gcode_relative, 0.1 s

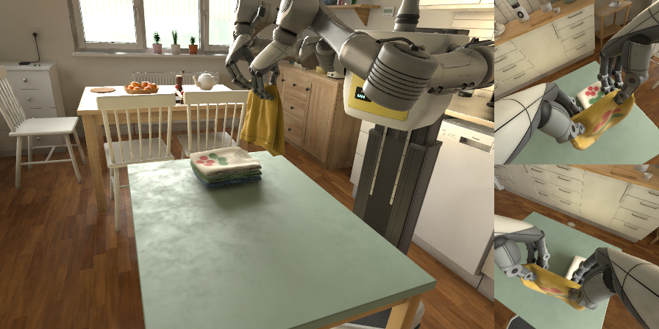R 442 -247 318, -36 42 -83, 89 -12 -44, 5, tips 17 42 133, 25 62 135, 7 63 135, -11 58 132. L 456 -150 309, -40 -14 -91, -90 27 35, 3, tips 17 -42 134, 27 -60 136, 7 -62 136, -12 -55 132. Camera 1066 560 489, -56 -72 -41, -80 59 5

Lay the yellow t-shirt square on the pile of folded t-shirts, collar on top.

T1 G91 G1 X-4.8 Y-5.2 Z-1.7 A-0.3 B0.4 C-0.1 S0.0
T2 G91 G1 X-5.1 Y-4.6 Z-1.6 A0.1 B0.5 C0.1 S0.0
